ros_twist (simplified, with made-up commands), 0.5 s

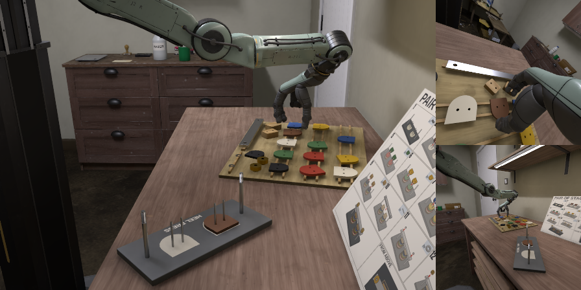R 604 334 61, 0 1 -100, -84 55 0, 71, tips 19 11 149, 31 101 150, 8 101 150, -14 49 79. Base. Camera 737 -925 452, -27 90 -35, 96 28 -2

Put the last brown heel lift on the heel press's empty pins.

twist: {linear: {x: -0.001, y: 0.002, z: -0.046}, angular: {x: -0.01, y: -0.01, z: -0.03}}
gripper: {position: 0.071}
thumb: {thumb_x: 0.000, thumb_y: 0.000, thumb_z: 0.000}
index: {index_x: 0.000, index_y: 0.000, index_z: 0.000}
middle: {middle_x: 0.000, middle_y: 0.000, middle_z: 0.000}
ring: {ring_x: 0.000, ring_y: 0.000, ring_z: 0.000}
cmd_vel: {linear: {x: 0.000, y: 0.000}, angular: {z: 0.000}}
